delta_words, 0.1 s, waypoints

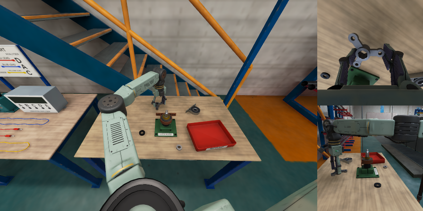R 4 544 615, 0 100 0, 88 0 48, 69. Base. Camera 601, 0 68 74, 100 0 0

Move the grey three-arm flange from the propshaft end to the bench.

R down 16 away 2 tipaway 0 close 14 B500500500
